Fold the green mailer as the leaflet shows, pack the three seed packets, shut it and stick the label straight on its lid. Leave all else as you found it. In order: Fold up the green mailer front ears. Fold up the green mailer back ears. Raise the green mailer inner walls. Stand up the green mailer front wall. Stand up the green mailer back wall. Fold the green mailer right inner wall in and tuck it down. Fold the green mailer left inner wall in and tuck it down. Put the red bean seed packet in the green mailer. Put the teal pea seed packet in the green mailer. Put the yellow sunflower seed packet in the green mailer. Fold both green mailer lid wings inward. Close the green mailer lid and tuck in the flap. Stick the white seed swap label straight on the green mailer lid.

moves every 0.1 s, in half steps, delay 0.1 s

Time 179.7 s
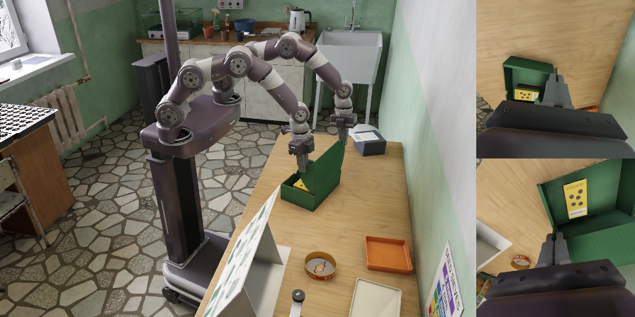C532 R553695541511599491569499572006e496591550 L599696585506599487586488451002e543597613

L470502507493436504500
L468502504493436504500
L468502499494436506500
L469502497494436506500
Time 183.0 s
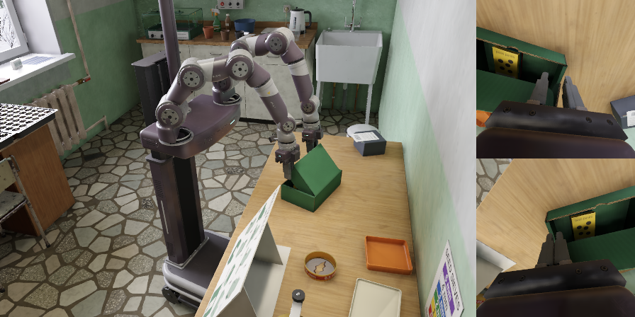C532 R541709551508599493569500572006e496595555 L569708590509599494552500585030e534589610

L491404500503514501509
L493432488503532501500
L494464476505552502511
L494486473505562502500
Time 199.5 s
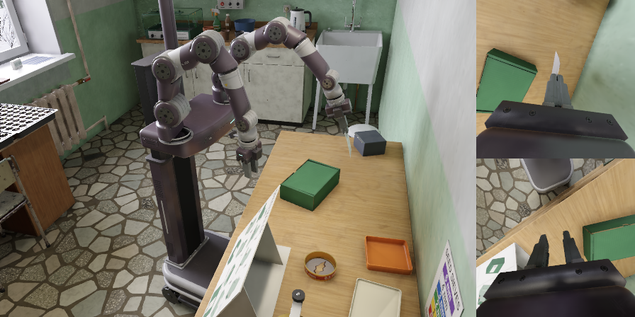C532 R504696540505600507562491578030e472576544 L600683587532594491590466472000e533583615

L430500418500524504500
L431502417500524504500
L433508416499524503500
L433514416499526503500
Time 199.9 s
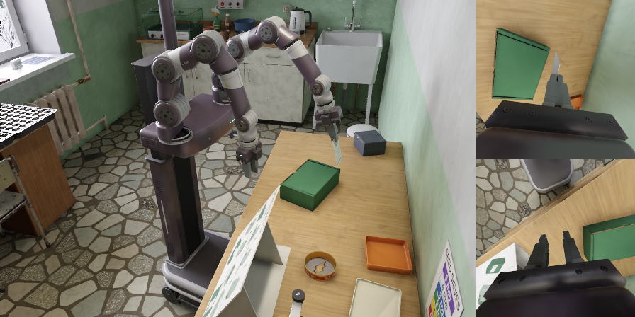C532 R504696540506600507562491578030e472576544 L585683569528595486585469457000e527580607

L433520416498524501500
L439520422498522501500
L460514451498516501500
L485506485
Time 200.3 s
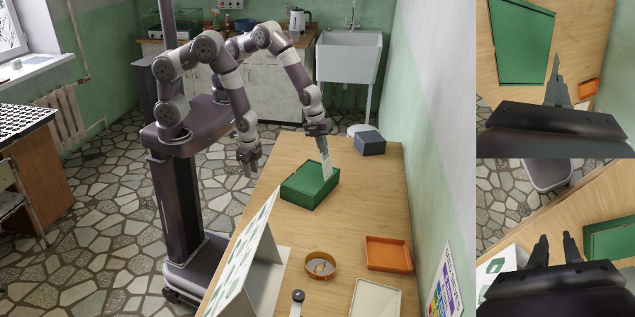C532 R504696540506600507562491578030e472576544 L572687553525595482577469444000e522582598

hold
hold
L498498501
hold
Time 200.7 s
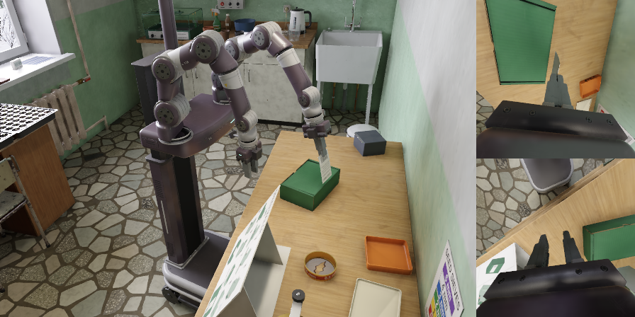C532 R504696540506600507562491578030e472576544 L572688552525595481576469443000e522583597

L495510503
L490528510
L480540518
L471536523501502502500
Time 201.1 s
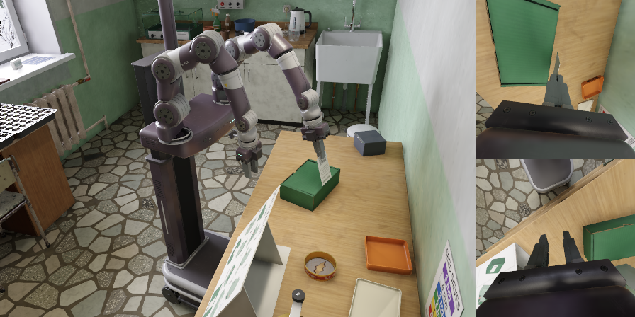C532 R504696540506600507562491578030e472576544 L570692553524595481576469443000e522584597

L464532526502502504500
L464530526504500503500
L464534529505500504500
L464534526506500506500
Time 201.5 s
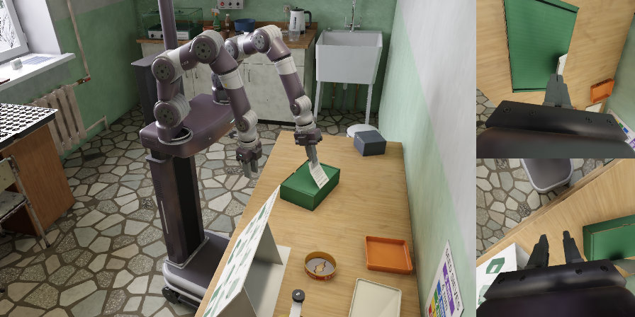C532 R504696540506600507562491578030e472576544 L563699559523596483576472441000e522585597

L470538524505500509500
L472542520505500509500
L476546518507500508500
L481548515507500508500
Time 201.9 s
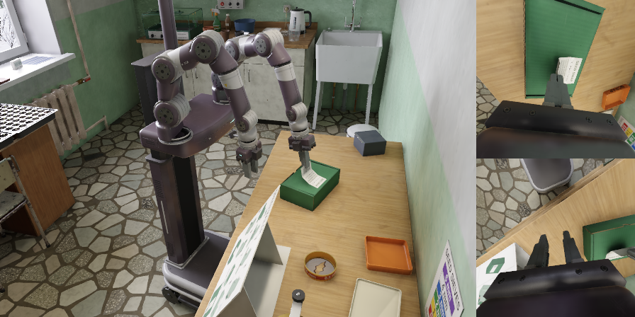C532 R504696540506600507562491578030e472576544 L557708564517598487577479441000e523589595

L489536509
L494518506501500502500
hold
hold
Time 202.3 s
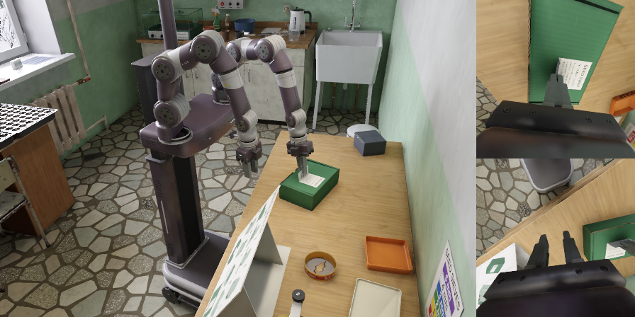C532 R504696540506600507562491578030e472576544 L556714565514598489578482440000e525594593

hold
L496504502501500502540
L496504502501500502540
L498500501500500500540
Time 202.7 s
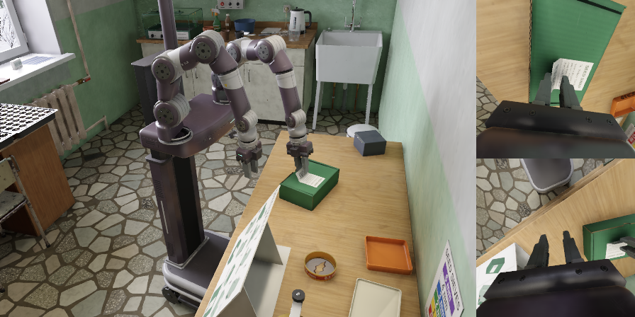C532 R504696540506600507562491578030e472576544 L555714565514598489578482440035e525594593

hold
hold
hold
L504502498506500506500
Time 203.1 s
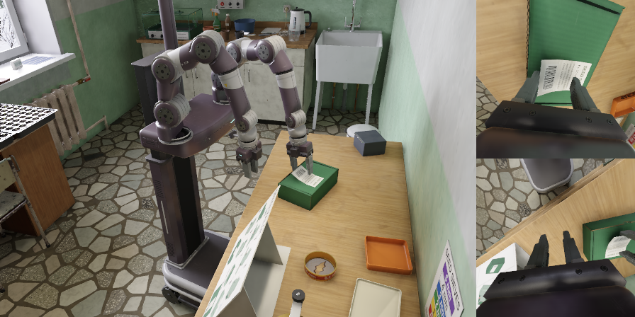C532 R504696540506600507562491578030e472576544 L555714565514598489578482440060e525594593

L511508491513500516500
L516512487516500521513
L516512487518500524500
L510514490515500519513
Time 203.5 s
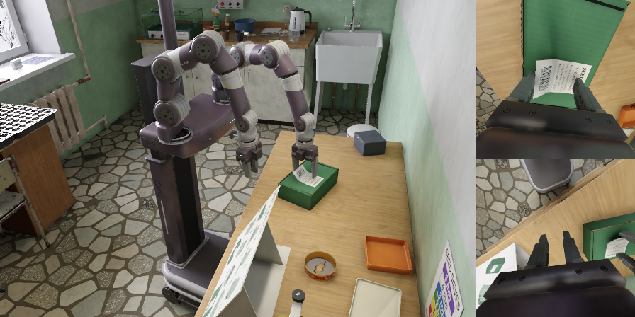C532 R504696540506600507562491578030e472576544 L558717563502600498579497439073e529598591

L504518495
L500518500
L496510502
L496504502
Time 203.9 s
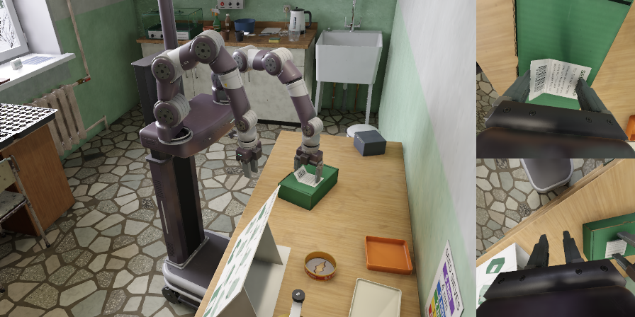C532 R504696540506600507562491578030e472576544 L559719562497600503579504439085e532604588

L496494502
L490486508
L483482514
L481486515
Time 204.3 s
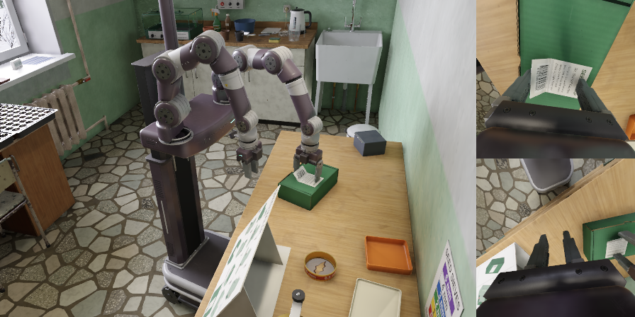C532 R504697540505600507562491578030e472576544 L558718563496600503579505439086e531603589

hold
L496498502
hold
hold
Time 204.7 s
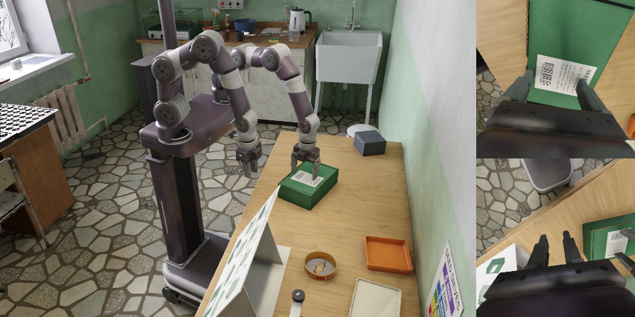C532 R504696540506600507562491578030e472576544 L556717564496600503579505439086e530601589

L502498499499500498500
L504500495498500496472
L507500492496502497500
L507500492496502497460
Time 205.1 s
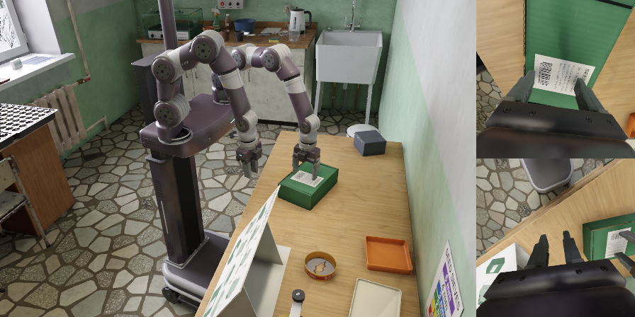C532 R504696540506600507562491578030e472576544 L557717563497600502579504439063e530601589

L508500493497500495471
L508502493497500495462
L504514495
L500526500
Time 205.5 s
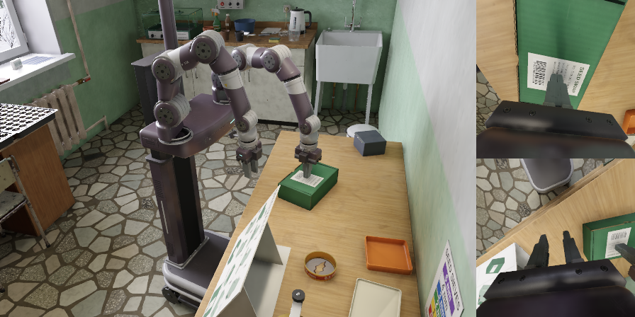C532 R504696540506600507562491578030e472576544 L559718561500600500579500438000e530602589

L498522501
hold
L497500504
L490488508
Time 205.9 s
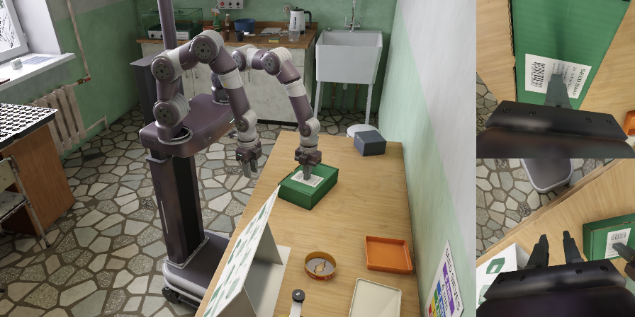C532 R504696540506600507562491578030e473576544 L559720561500600500579500438000e531604588

L470486524
L451490539
L460506531
L483520514
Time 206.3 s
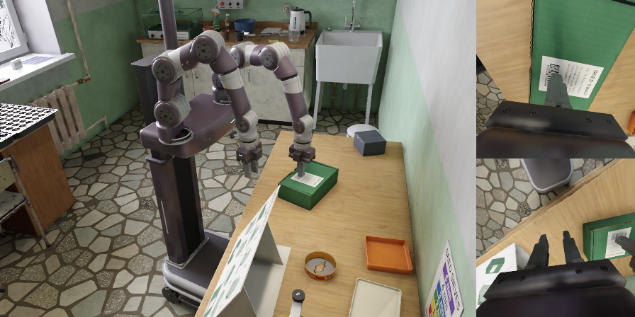C532 R504696540506600507562491578030e472576544 L552718566500600500579500438000e528599590

L497522504
L500512500
hold
hold
L500474504
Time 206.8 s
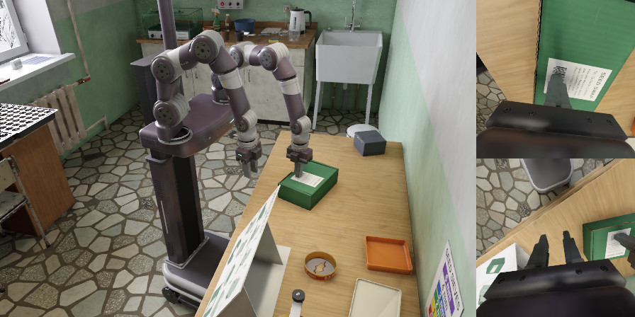C532 R504696540506600507562491578030e473576544 L551720567500600500579500438000e529600590

L501438513
L505424538
L507436567500500500513
L511450583
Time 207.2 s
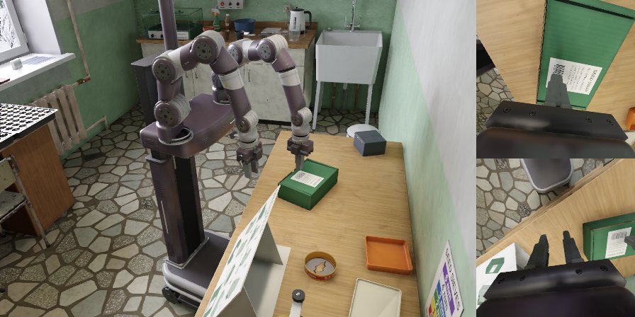C532 R504697540505600507562491578030e472576544 L552711571500600500579500438000e526592595

L513462591500500500522
R500500500 L514466593
L513466591503500501514
L513466591
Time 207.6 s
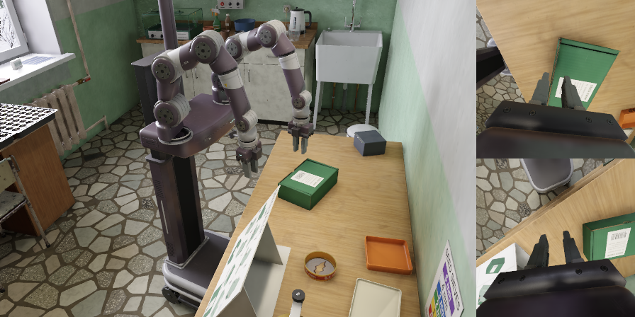C532 R504696540506600507562491578030e472576544 L555702589500600499579499438027e526582608

L513464593503500501514
L512464592
L513466586502500499515
L508480555
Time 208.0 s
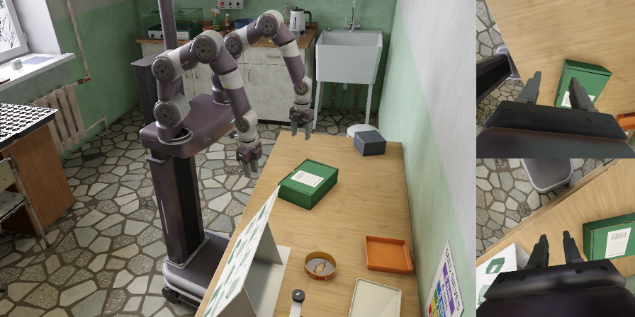C532 R504696540506600507562491578030e472576544 L558694608500600499579500438055e525576620

hold
hold
hold
L498496501
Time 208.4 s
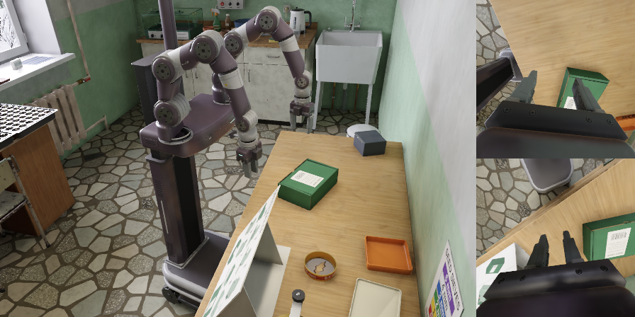C532 R504696540506600507562491578030e473576544 L560692615500600500579500438070e525574625

hold
hold
hold
hold
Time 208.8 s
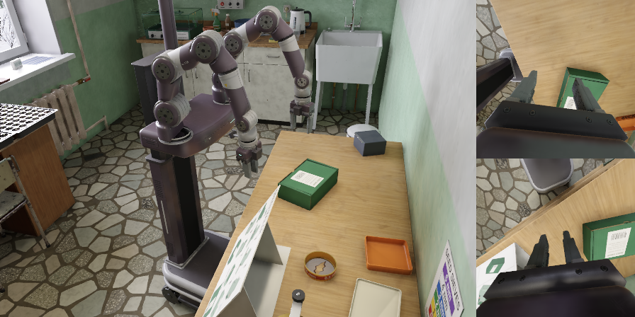C532 R504696540506600507562491578030e472576544 L560692615500600500579500438070e525574625

hold
hold
hold
hold
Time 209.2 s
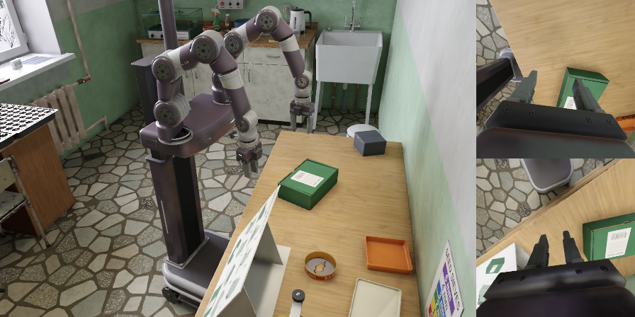C532 R504696540506600507562491578030e472576544 L560692615500600500579500438070e525574625

hold
hold
hold
hold
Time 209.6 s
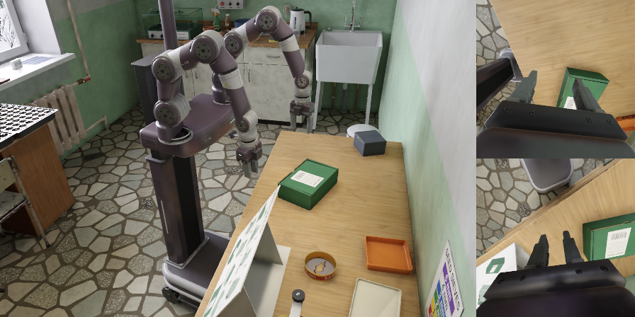C532 R504696540506600507562491578030e472576544 L560692615500600500579500438070e525574625

done
